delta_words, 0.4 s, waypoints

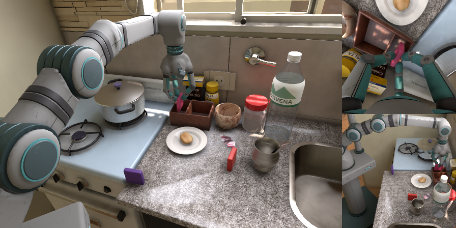R -12 488 812, 0 100 0, -95 0 33, 18, tips 0 -21 179, 14 9 178, -16 10 178. Camera 608, -5 58 81, 100 9 0

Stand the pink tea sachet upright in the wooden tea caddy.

R down 37 tipaway 0 close 15t500503499i499497499m502498499
